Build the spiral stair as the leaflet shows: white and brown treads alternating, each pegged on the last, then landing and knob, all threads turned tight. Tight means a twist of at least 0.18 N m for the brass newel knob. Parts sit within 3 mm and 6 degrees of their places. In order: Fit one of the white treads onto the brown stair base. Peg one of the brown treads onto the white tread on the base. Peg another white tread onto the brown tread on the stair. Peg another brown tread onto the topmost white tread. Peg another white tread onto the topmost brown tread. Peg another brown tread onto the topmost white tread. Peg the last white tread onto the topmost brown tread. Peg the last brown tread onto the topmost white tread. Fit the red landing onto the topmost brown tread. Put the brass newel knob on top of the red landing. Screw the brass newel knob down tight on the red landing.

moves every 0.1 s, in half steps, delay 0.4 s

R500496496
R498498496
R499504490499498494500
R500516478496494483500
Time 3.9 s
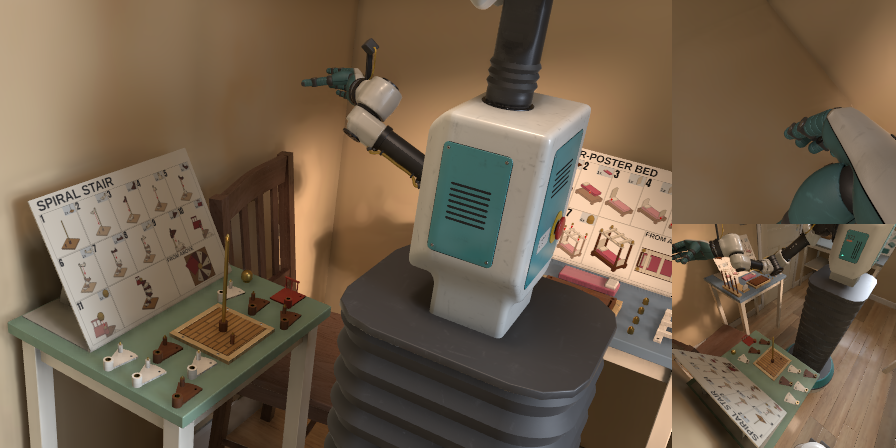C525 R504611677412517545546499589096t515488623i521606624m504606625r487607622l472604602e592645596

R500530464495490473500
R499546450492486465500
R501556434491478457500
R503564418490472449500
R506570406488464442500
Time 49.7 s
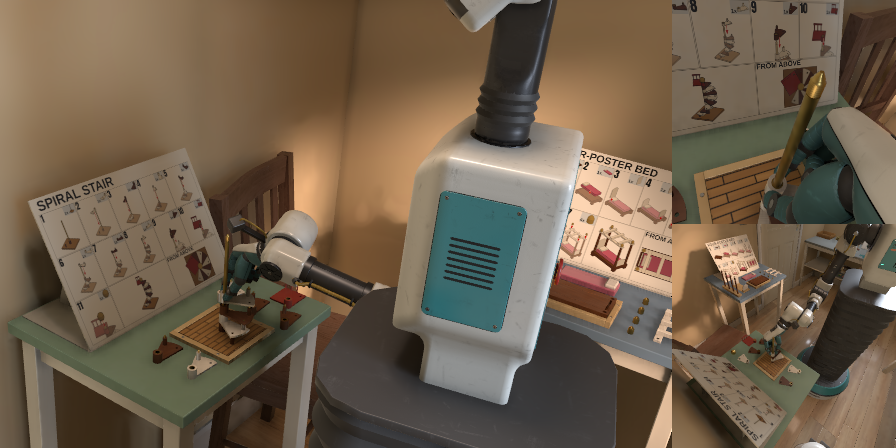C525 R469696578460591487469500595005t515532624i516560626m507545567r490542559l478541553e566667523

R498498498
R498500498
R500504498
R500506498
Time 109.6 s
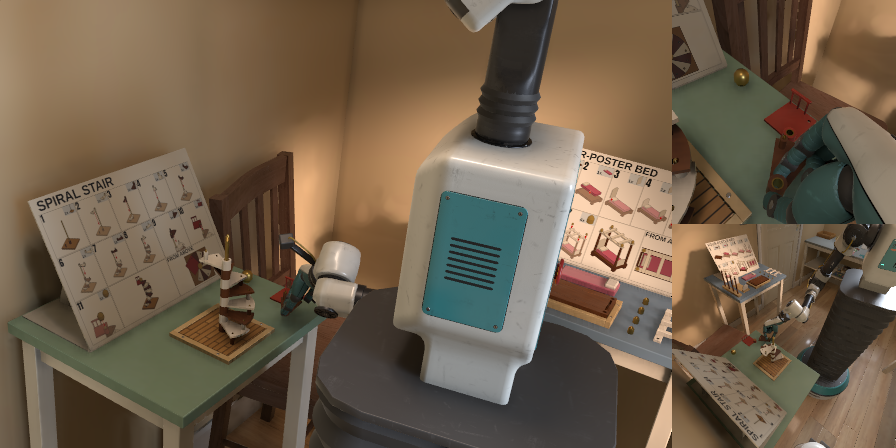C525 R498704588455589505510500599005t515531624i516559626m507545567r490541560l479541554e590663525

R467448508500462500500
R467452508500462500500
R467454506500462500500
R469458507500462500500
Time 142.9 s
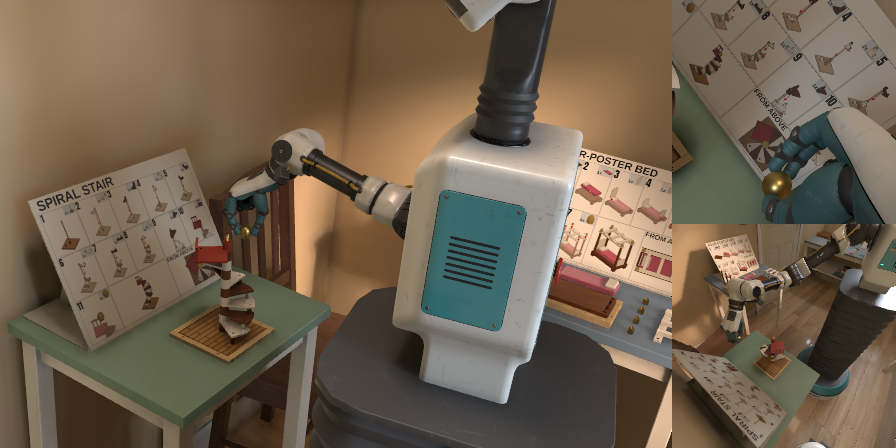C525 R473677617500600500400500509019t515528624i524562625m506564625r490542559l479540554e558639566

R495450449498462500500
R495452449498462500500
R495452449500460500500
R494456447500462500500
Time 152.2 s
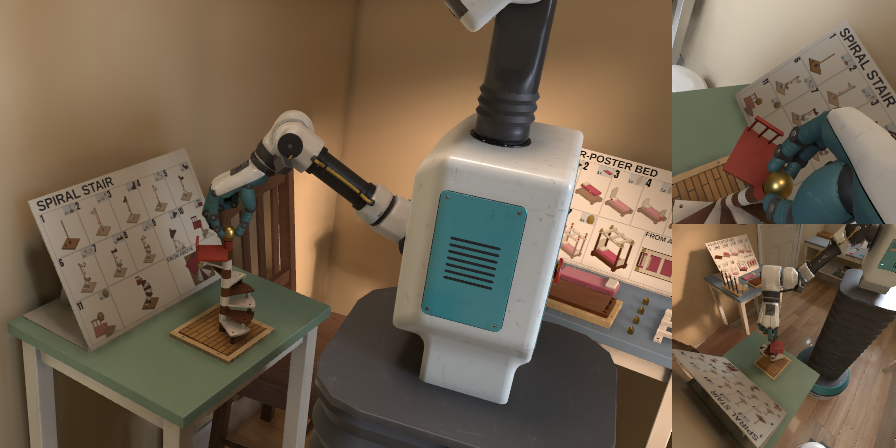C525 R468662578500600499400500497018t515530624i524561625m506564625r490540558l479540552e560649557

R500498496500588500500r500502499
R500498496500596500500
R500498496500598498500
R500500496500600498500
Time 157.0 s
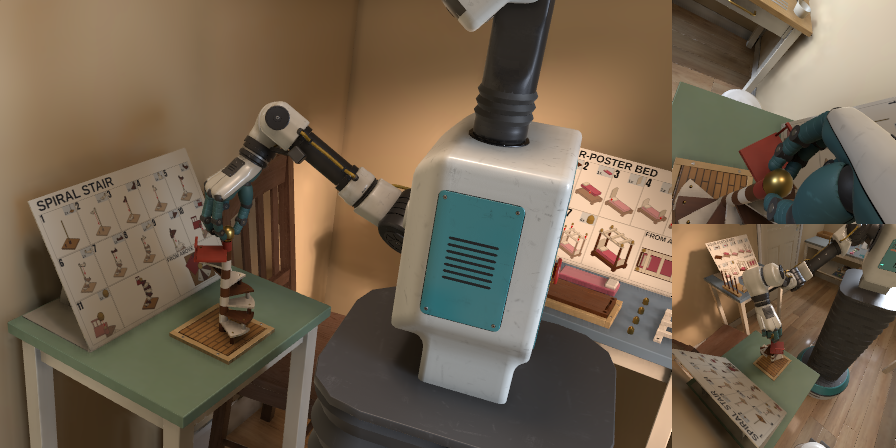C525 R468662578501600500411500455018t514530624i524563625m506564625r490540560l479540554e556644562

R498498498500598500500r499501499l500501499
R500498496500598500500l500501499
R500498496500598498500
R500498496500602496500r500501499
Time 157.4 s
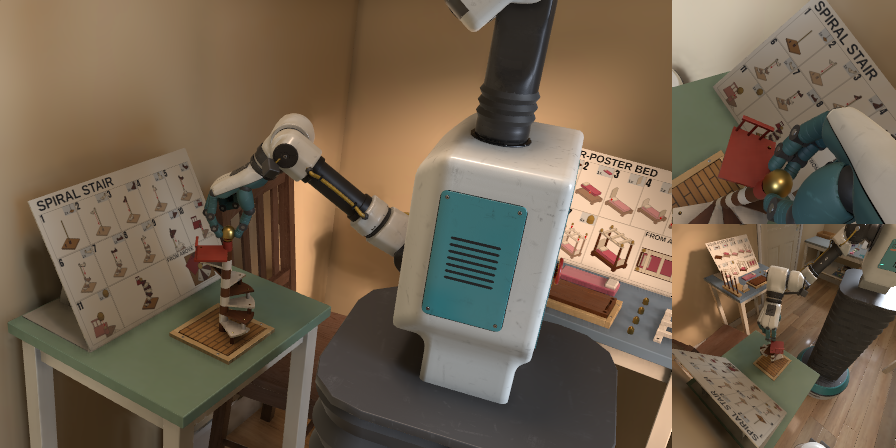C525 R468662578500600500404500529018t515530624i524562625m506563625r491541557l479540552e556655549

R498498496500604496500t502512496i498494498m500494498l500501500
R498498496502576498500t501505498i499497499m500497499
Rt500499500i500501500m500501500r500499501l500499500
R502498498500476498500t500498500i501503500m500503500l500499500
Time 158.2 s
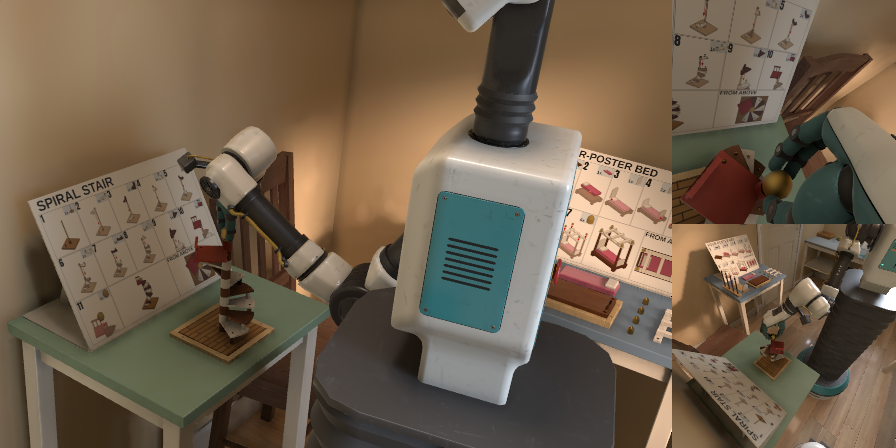C525 R468662578499600500470500595022t514527624i524564625m506565625r490541557l478541551e532660522

R499496494500466500500i499501500m500501500r500499504l501499505
R498498496500468500500l501499505
R500498498498468500500r500500506
R502496498498460500500t501500500r500500504l500500502
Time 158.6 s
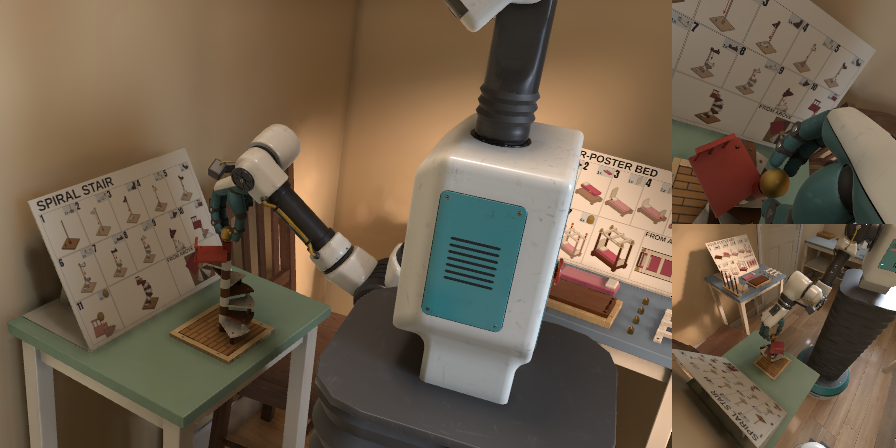C525 R468662578500600500432500573027t514525624i525568625m506568625r490541558l478541552e542661531

R502496498500436502500r500501503l500500502
R500496498500414502500r500500502
R500496498500402500500l500500502
R500496498498396500500
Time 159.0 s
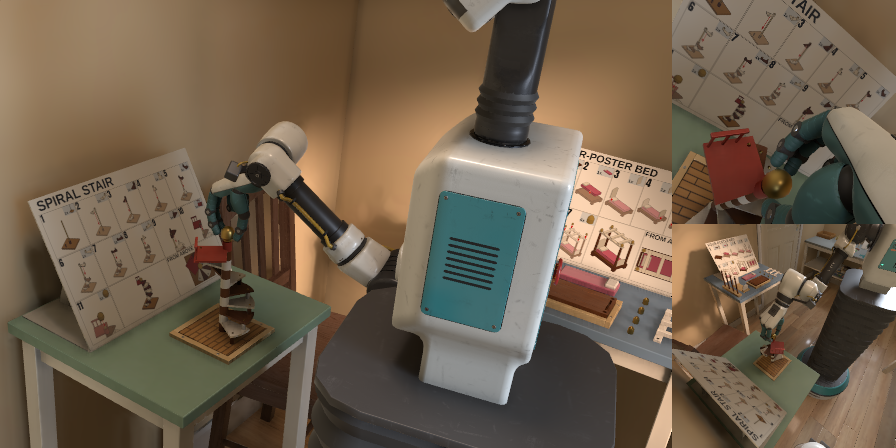C525 R468662578500600500418500558028t514525624i524568625m507568625r490540563l479540557e547660536

R500496498498394502500
R498496498498394502500
R498496498498394500500
R498494496498400502500
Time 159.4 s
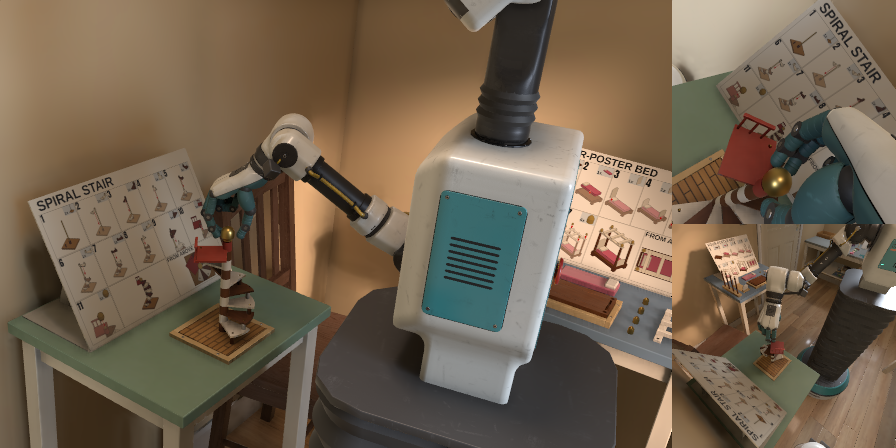C525 R469662578501600500401501489028t515525624i524568625m507568625r490540566l478539559e559648558

R498494496500436502500
R500496496500474500500
hold
Rt500504500i500496500m500496500
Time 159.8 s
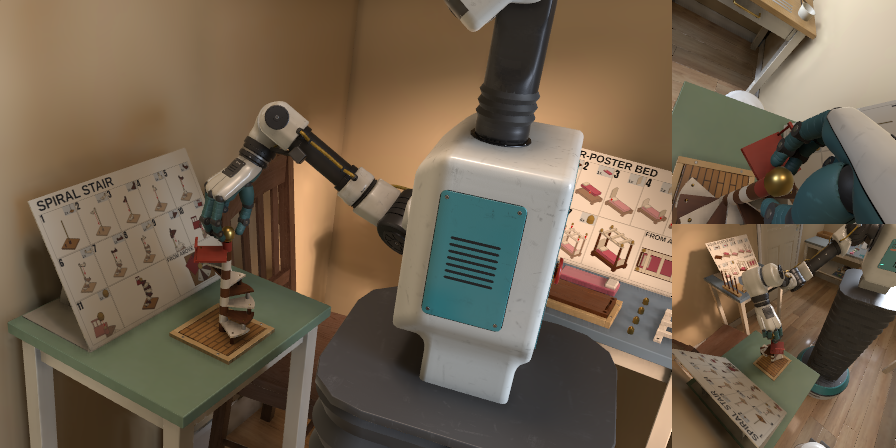C525 R468662578500600500434500425028t515525624i524568625m507568625r490540566l478540559e546641562

hold
Rt500504500i500496500m500496500
Rt500503500i500496500m500501500
R500496498t500499500i500496500m500501500
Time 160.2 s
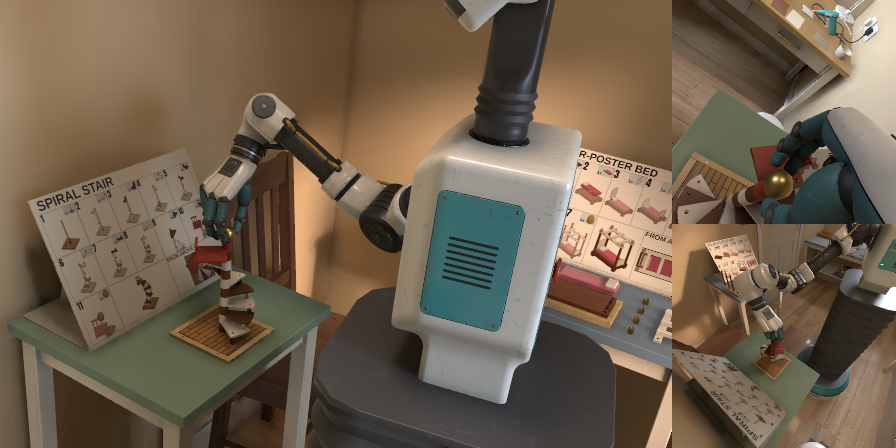C525 R468662578500600499443500418028t515525624i524568625m507568625r490540566l478540559e543640561

Rt500502500i499500500m500498500
Rt500508498i499498499m500495499r500500498l501500498
Rr500500497
R500498498500506502500t500508498i499496499r500500497l501500497
R500498498502542500500t500509498m499495498r500500497
R502498498502582500500t500510498i499495499m499494498r500500497l500500498
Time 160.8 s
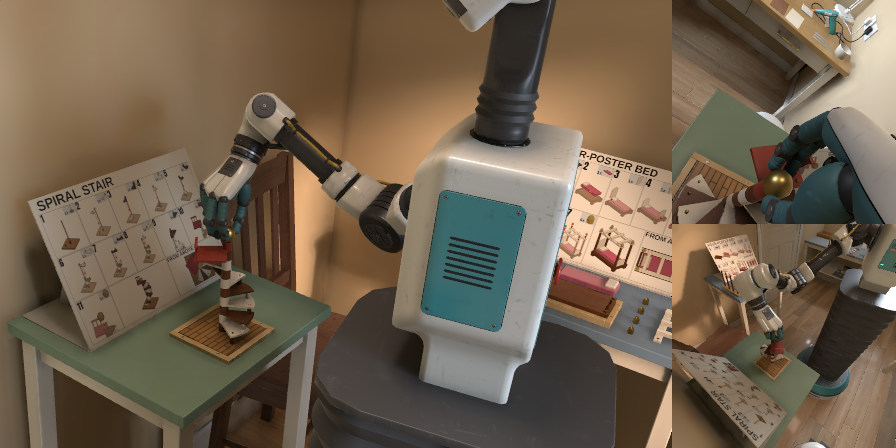C525 R468662578501600499443500418022t515528624i524564626m507566625r490540566l478540559e543640561

R502498498500604500500r500500497l500500498
R502498498500608500500t501511497i499494498m500493498r500500497l500501498
R500498498500606500500t502513496i499493498r500500497l500501498
R498498496502606502500m500493497r500501497l500501498
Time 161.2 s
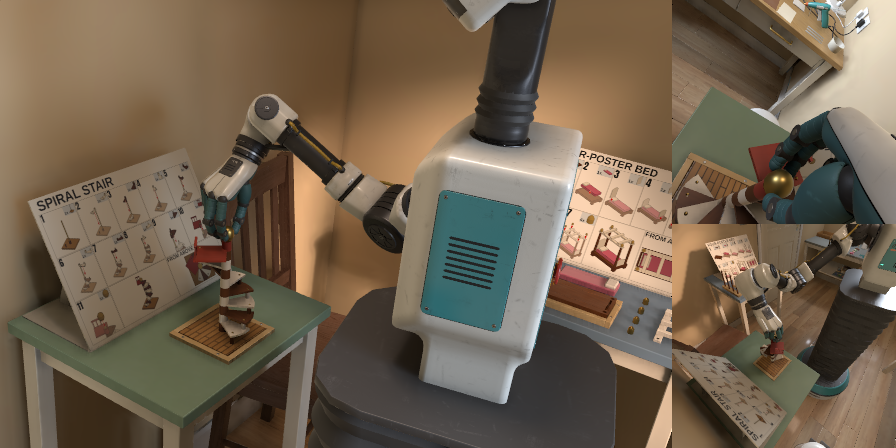C525 R468662578501600500428500431019t515530624i524564625m506565625r490540562l479540556e551642562

R498498496502604500500l500501498
R498498498502602500500l500501498
R498498498500598500500r499501499
R500498498500596498500
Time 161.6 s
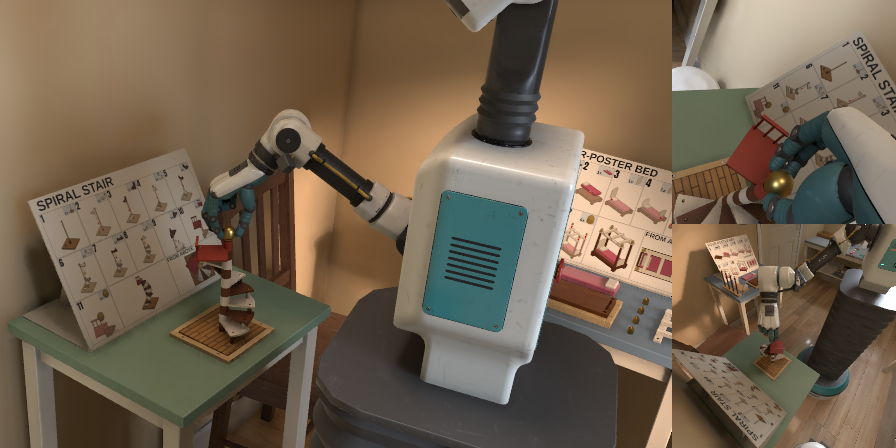C525 R469662578500600499400500500018t515530624i524563625m506564625r490540558l479541553e559651554

R500498498500600498500
R500498496502602496500i499494498r500501500
R500498496502578496500t501506498i500497499m500497499
R500498496500536498500t500499500i500501500m500501500r500499500
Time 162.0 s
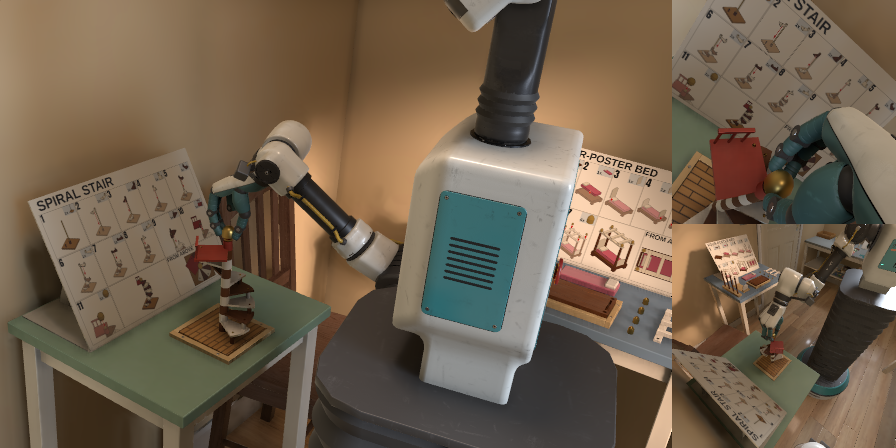C525 R468662578499600499419499559018t515530624i524563625m506564625r490541557l478542551e548659538

R502498498500482498500t500498500i500502500m500502500r500499500
R502498498500432500500t500497500i500504500m500504500
R502496498500422500500i500503500m500503500
R502496496500440500500t500499500
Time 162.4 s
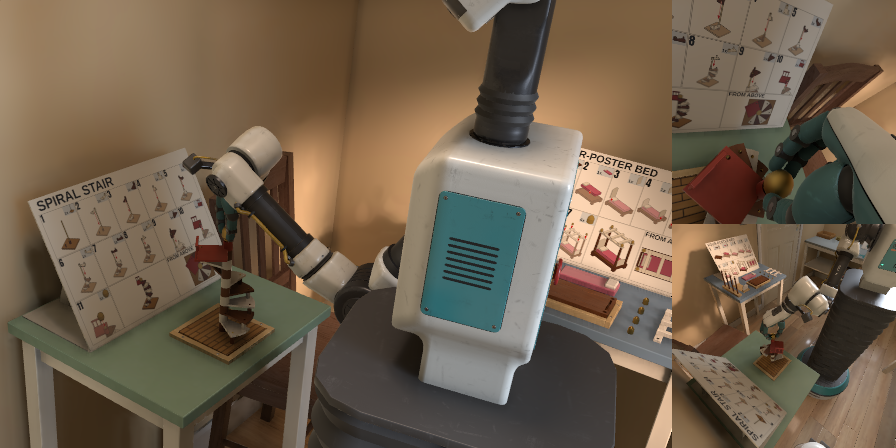C525 R468662578499600500473500596019t515530624i524563625m506564625r490542556l478542551e532660521

R499496494500458500500t500499500i500502500r500499502l500499502
R499496494500464500500r500499504l500499503
R498496496500466500500r500500507l501497504
R500496498500468500500r500500506l501499505
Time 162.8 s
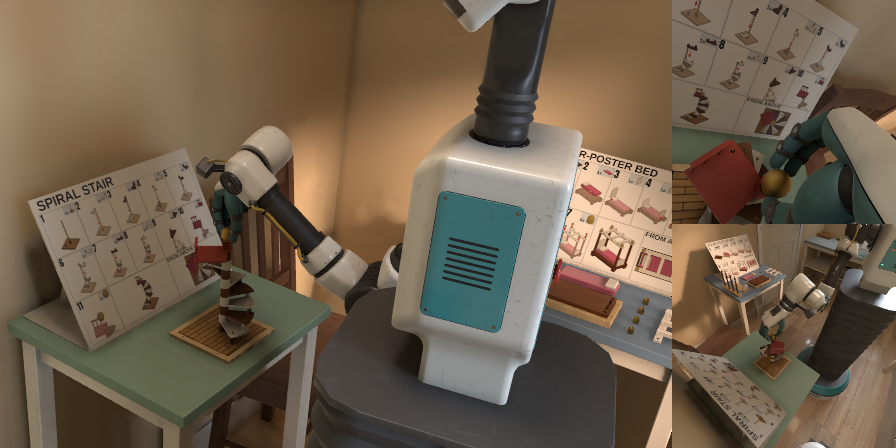C525 R468662578500600500445500584026t515526624i524567625m506568625r490541556l478542551e539661527

R500496498500462502500
R502498500500440502500r500500502l500500503
R502498498500416500500r500500502
R500496498500402500500
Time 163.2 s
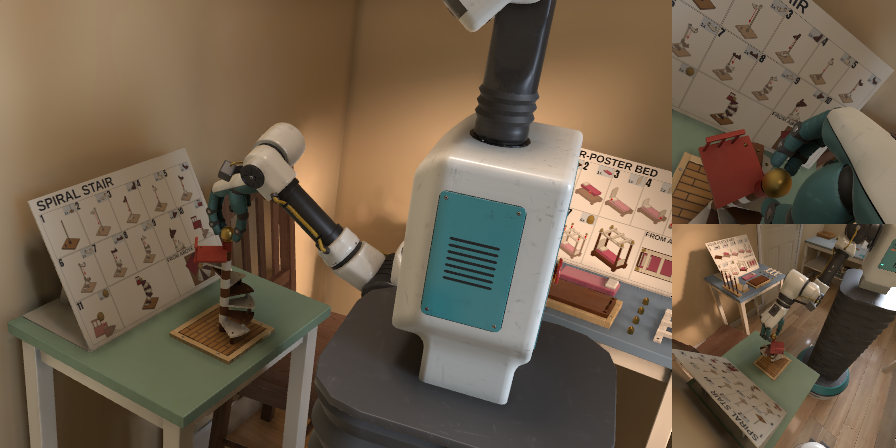C525 R468662578500600500424500565028t515525624i524568625m506568625r490540561l478540554e545660534

R500496498498396500500l500500501
R500496498498396502500
R498494498498394502500
R498494498498394500500
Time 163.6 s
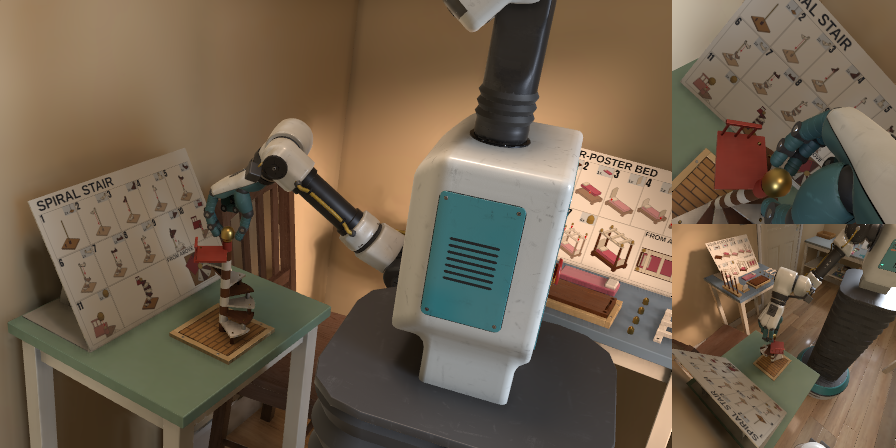C525 R468663578500600501404500529028t515525624i524569625m506568625r490540565l479539559e556655548

R498494496498398500500
R498496496498430502500
R498496496500472502500
hold
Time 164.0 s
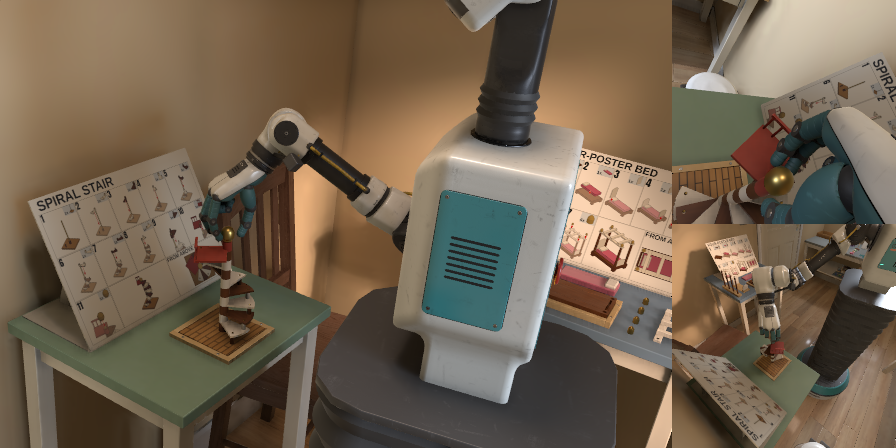C525 R469663578501600500411501455028t515525624i524569625m506568625r490540566l478539559e556644562

hold
hold
R500496498500500500500
Rt500504500i500496500m500496500
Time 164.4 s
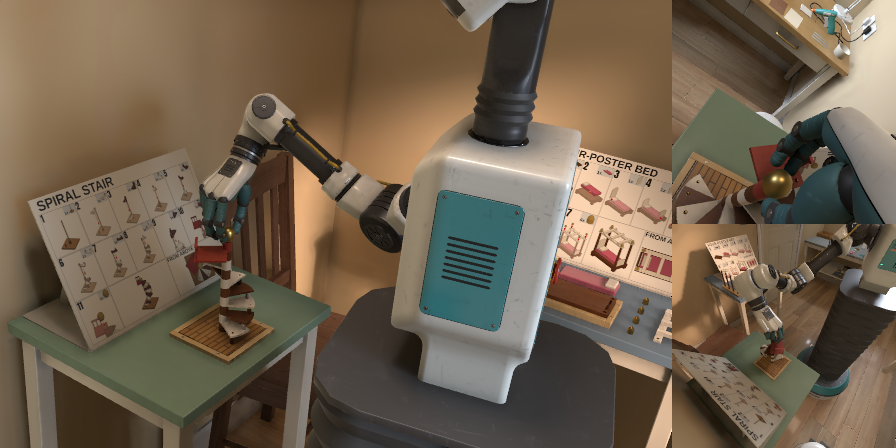C525 R468663578500600499443499418028t515525624i524569625m506568625r490540566l478539559e543640561

hold
Rt500504500i500496500m500495500
Rt500499500i500496500m500495500
Ri500495500m501500500
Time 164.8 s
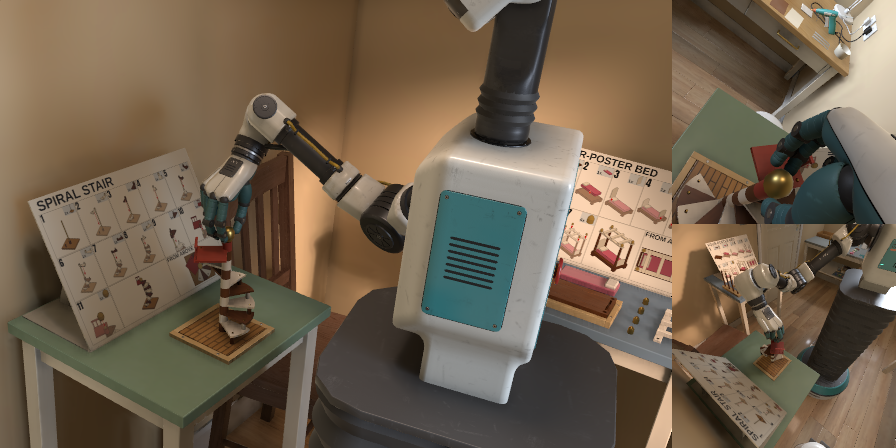C525 R468662578500600500443500418028t515525624i524568625m506568625r490540566l478539559e543640561

R502498498t500502500i499500500m500499500
R502498498t501509498i499499499m500497498r500500499l501500499
Rt501512497i499497499m499495498r500500497l501500497
R502496498500506500500i499496499
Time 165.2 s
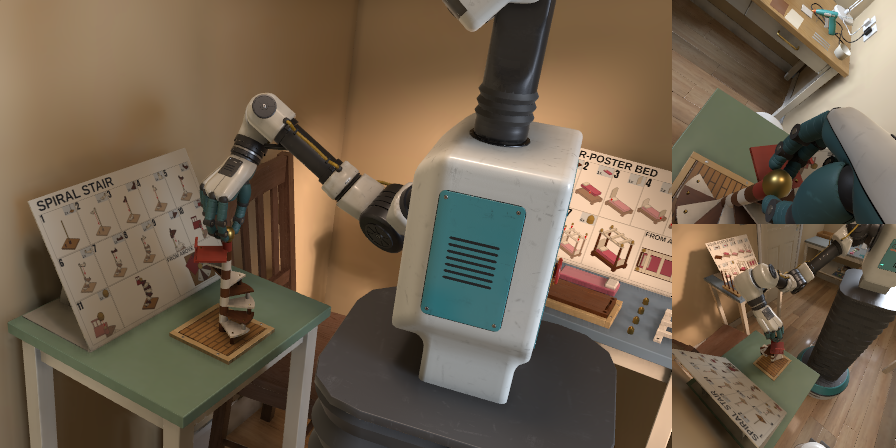C525 R468662578500600500443500418021t515527624i524563625m506563626r490540566l478539559e543640561

R502498498500540500500t501509498i499495499m500494498r500500497l501500497
R502498498502578500500m500494498r500500497
R502498496502600500500t501509498r500500497l500500498
R500498498500608500500t501511497i499494498m500493498r500500497l500500498
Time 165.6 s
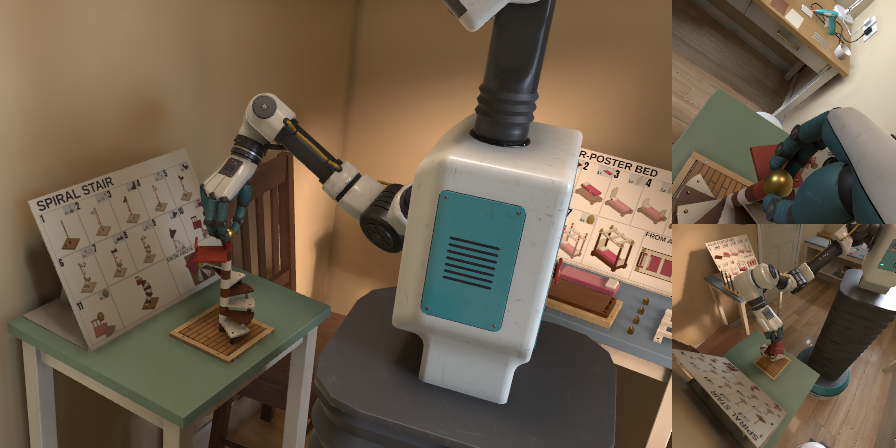C525 R468662578500600499442500419019t515530624i524564625m506564625r490540564l479539557e543640561

R500498498500608500500t501513497r500500497l500501498
R498498496500606500500i499493498r500501497l500501498
R498498496502604500500i499494498m499493497l500501498
R500498496502600500500t501513496
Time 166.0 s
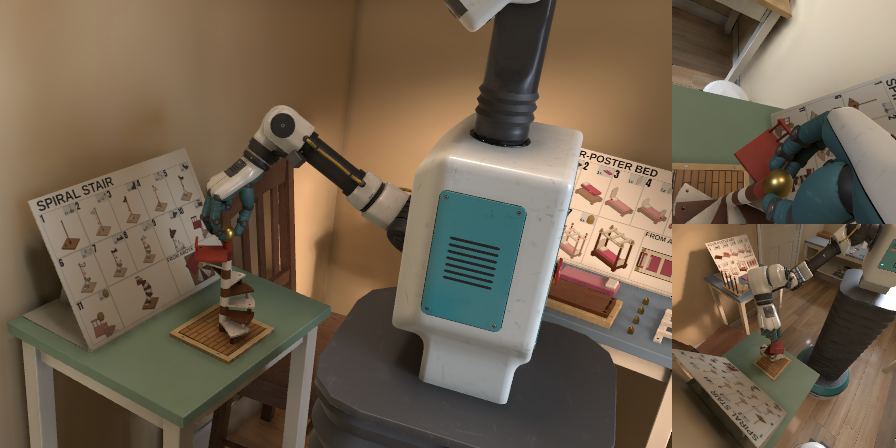C525 R468662578500600500408500461019t515529624i524564625m506564625r490540561l479539555e555643562

R500498498502600500500r500501499l500501499
R500498498500598498500
R500498496500600498500
R500498496500604498500r499501499
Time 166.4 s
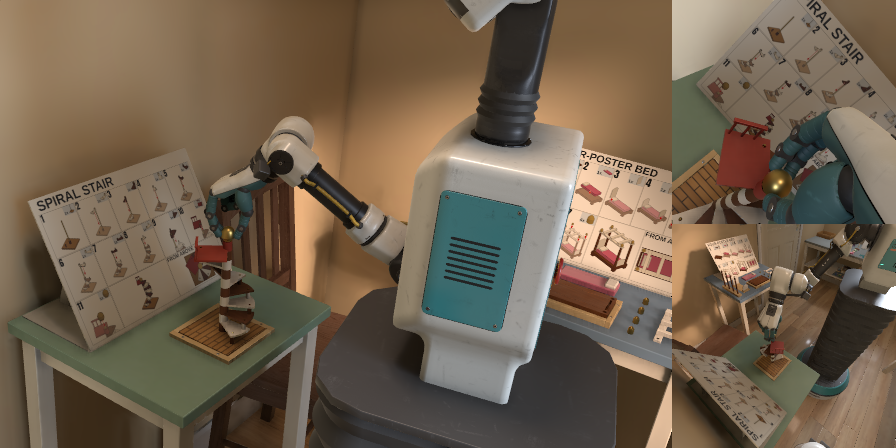C525 R468662578499600500409500542018t515530624i524563625m506563625r490541557l479540552e553657544

R500498496500582498500t501507498i500497499m500497499r500501500
R498498496502540496500t500500501i500499500m500500501r500499500
R500498498502488498500t500498500i500502500m500502500r500499500
R502498498500436500500t500497500i500505500m500504500
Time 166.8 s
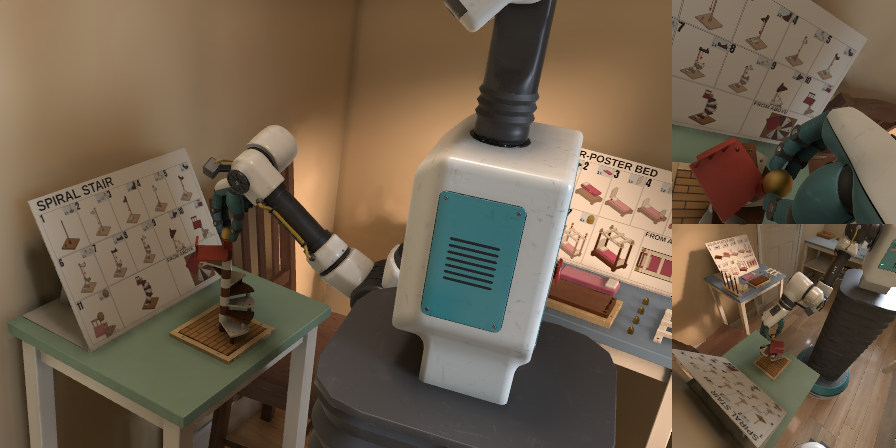C525 R468662578499600499461500592018t515530624i524563625m506563625r490542557l478541551e535661524

R504498498500406500500i500504500
R502496498500400500500
R500496496500402500500m500502500r500500501l500500501
R499494494500402500500i500501500r500498503l500500503
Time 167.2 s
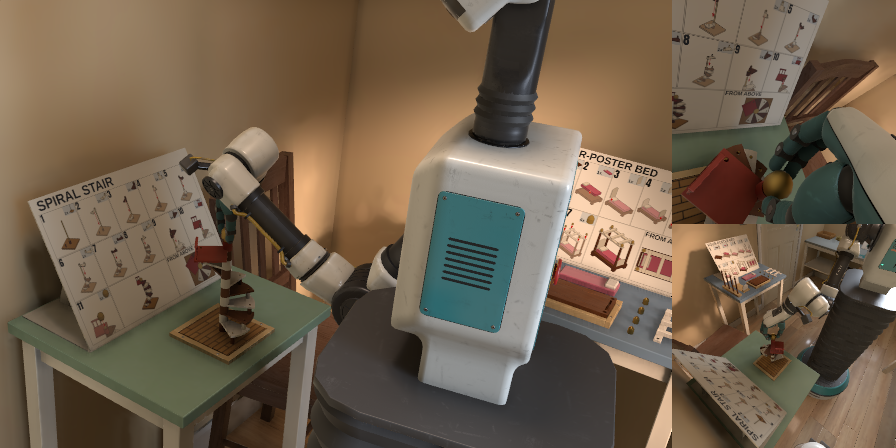C525 R468663578499600500467500594022t515527625i524564625m506564625r490541557l478541551e532660521

R499494494498400500500r500499506l500499503
R498496496498396500500r500500504l501498505
R500496496498394502500r500500503
R500496496498394502500r500500502l500500503
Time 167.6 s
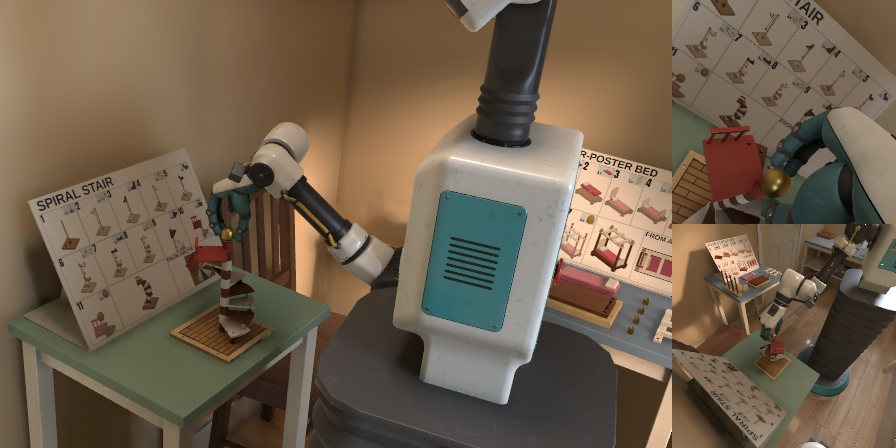C525 R468663578500600501414500551027t515525624i524567625m506568625r490541557l478541552e548659538

R498494498498392502500r500500502l500500502
R498494498498392502500r500500502l500500502
R498494496498402502500r500500502
R498494496498438502500
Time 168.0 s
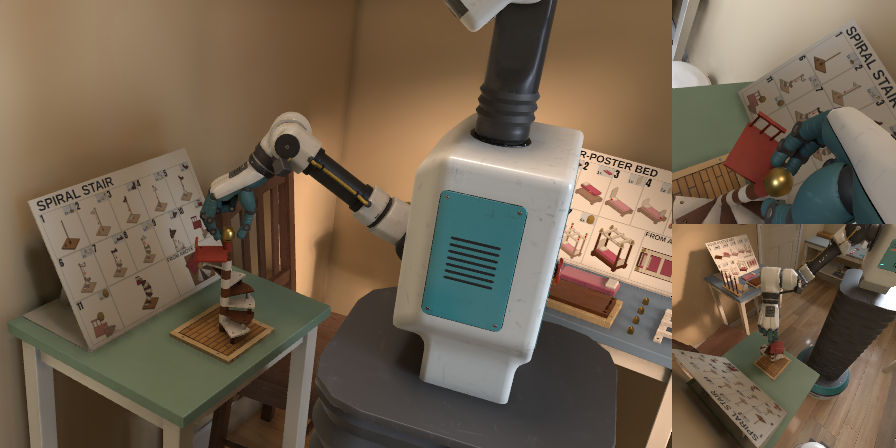C525 R469663578501600500405501470028t515525624i524568625m506569625r490540563l479539557e558646560

hold
hold
Rt500505500i500496500m500495500
hold
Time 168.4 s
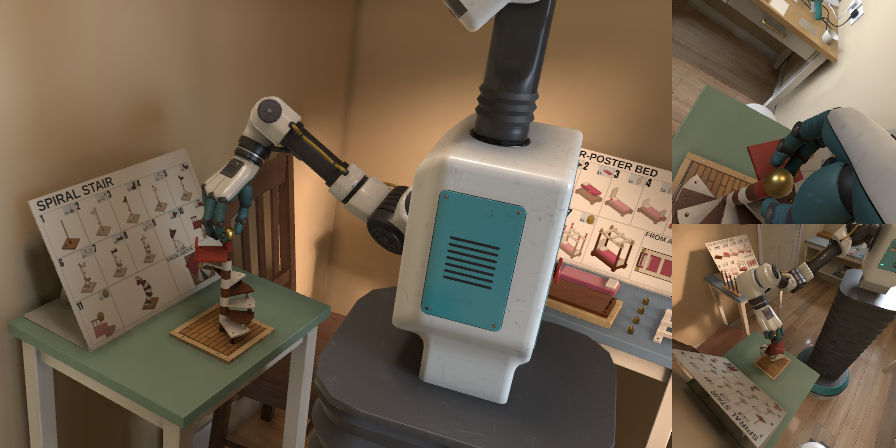C525 R468663578500600499442499419028t515525624i524568625m506569625r490540565l479539559e543640561

Rt500505500i500496500m500495500
Rt500502500i500496500m500499500
Rt500499500i500498501
Rt501506498i499499499m500497498
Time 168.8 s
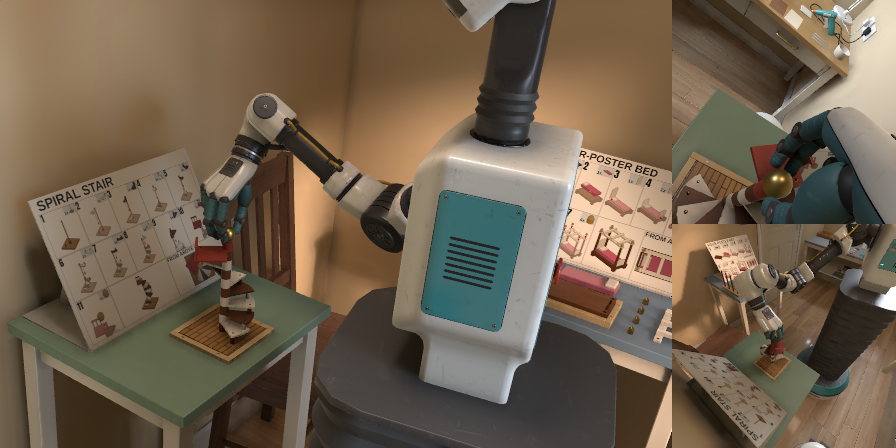C525 R468662578500600499443499418023t515528624i524566625m506566626r490540566l479539559e543640561

Rt501512497i499497499m500494498r500501498l500500498
Rr500500497l501500497
R500496496502510500500i499496499r500500497
R500498496502546498500r500500497l501501498
R502498496500584498500r500500497l500500498
R502498496500602500500t501511497i499495499m500494498r500500497l500500498
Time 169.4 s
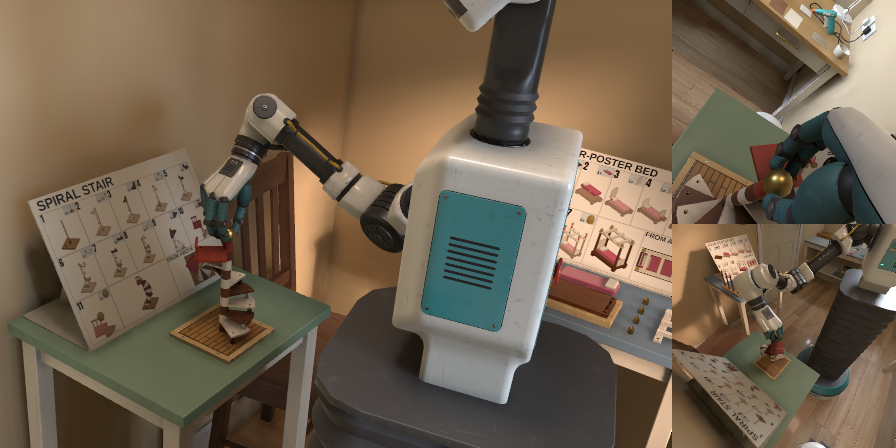C525 R468662578500600499443499418019t515530624i524564625m506564625r490540564l478539558e543640561

R502498498502608502500t501513496i499495498r500500497l500500498
R500498498502608502500t501514496i499494498m500493497r500501497l500501498
R498498496500606500500l500501498
R498498496500604500500t501513496l500501498
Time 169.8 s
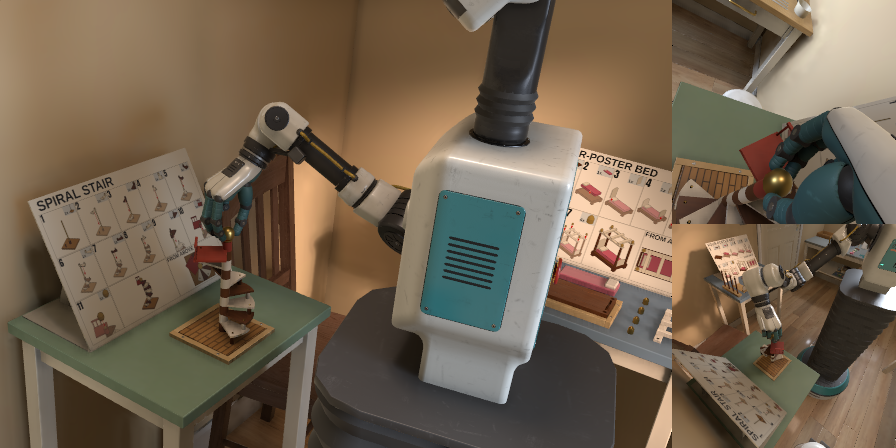C525 R468662578501600500415501447018t515530624i524564625m506564625r490540561l479540555e551642562

R498498498500602500500r499501499
R500498498500598498500
R500498498500598498500
R500498496500600498500r500501499l500501499
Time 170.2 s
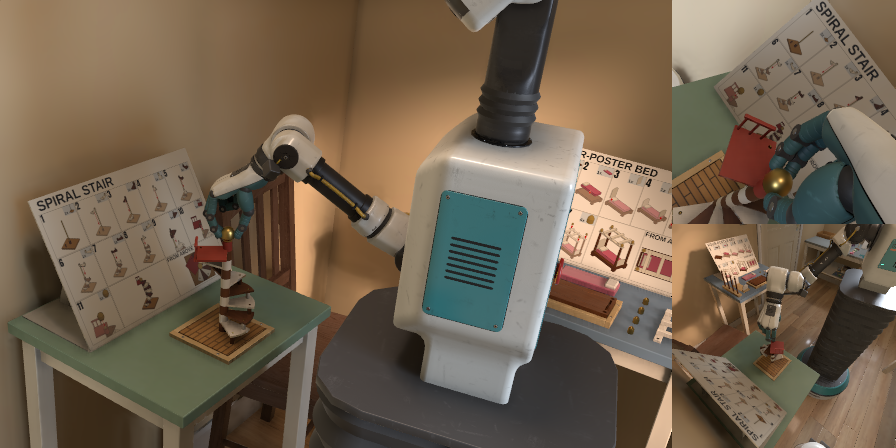C525 R468662578500600499402500520018t515531624i524564625m506564625r491541558l479541552e559652554

R500498496500602498500t502512497m500494498
R498498496500576496500t501505499i500498499m500497499
Rt500499500i500501500m500501500r500499501l500499501
R500498498500478498500t500498500i500503500m500503500
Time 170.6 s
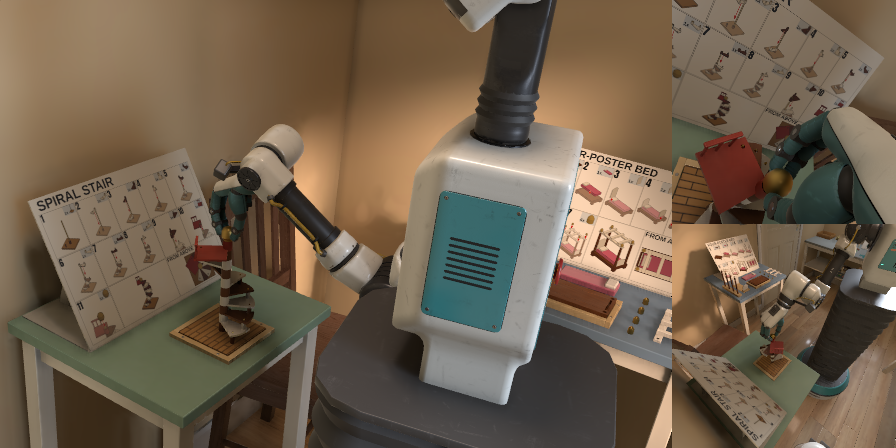C525 R468663578498600499447500585018t514531624i524564625m506563625r490542557l478542551e539661527

R502498498500428500500t500497500i500504500m500504500
R504496498500402500500
R502496498500398500500i500501500
R500496496500402500500t500499500m500501500r500500502l501500501
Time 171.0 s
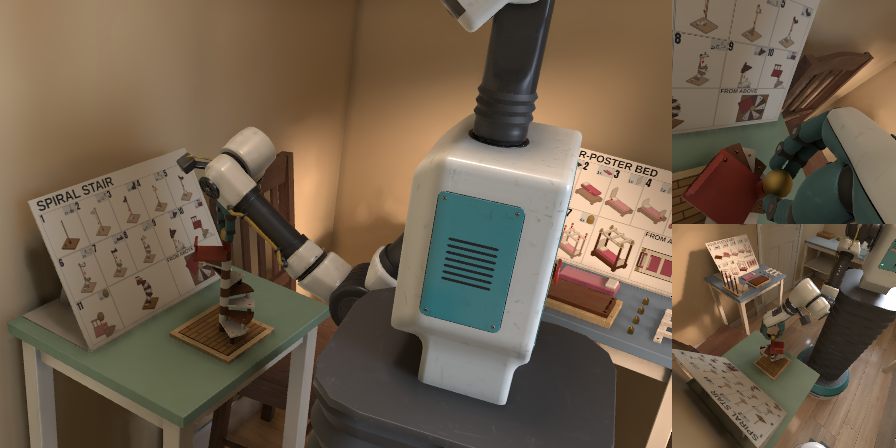C525 R468663578500600500476500597021t514528624i524565625m506564625r490541557l478541551e531659521

R499496494500402500500i500501501m500501500
R499496494498400502500r500499505l501498505
R499496494498396502500l500499504
R500496496498394500500t501499500l500499503
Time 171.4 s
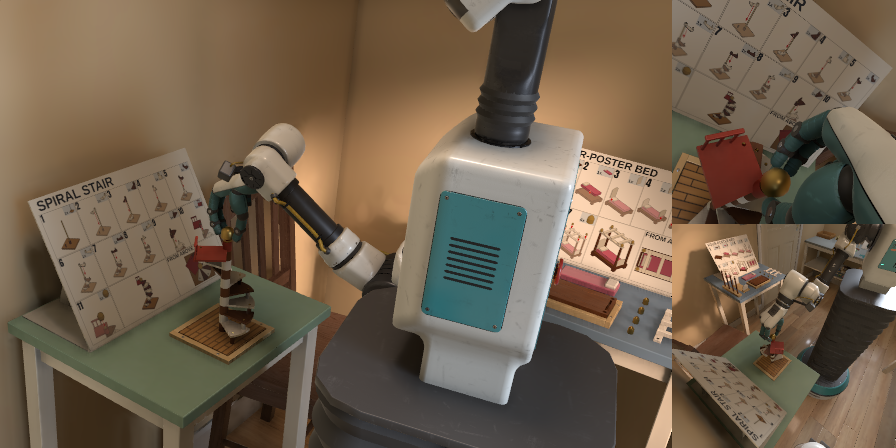C525 R468663578500600500416500555027t514526624i524568625m506568625r490541558l478541552e549659539

R500496498498392500500r500500502l500500503
R498494498498392502500r500500502l500500502
R498494498498392502500r500500502l500500502
R498494496498408502500r500500502
